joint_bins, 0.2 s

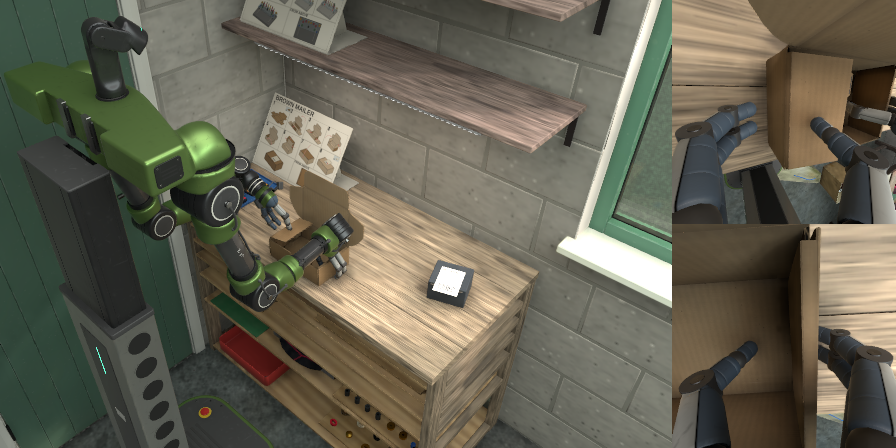R joints -3 10 83 38 -85 87, 559 -132 881, 16 -2 -99, 3 -100 3, 60, tips 0 -38 146, 12 38 147, -12 38 146. L joints 2 9 88 64 -89 84, 555 85 949, 19 -40 -89, -7 -91 40, 59, tips 0 38 145, 12 -38 147, -12 -38 146. Torso joints 741. Camera -544 -1166 2274, 58 53 -62, 67 -74 0

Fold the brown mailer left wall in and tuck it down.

128 128 128 128 128 128 146 128 128 128 128 128 128 128 128 128 115 129 128 117 140 134 106 128 124 127 128 129 127 128 129 127 128
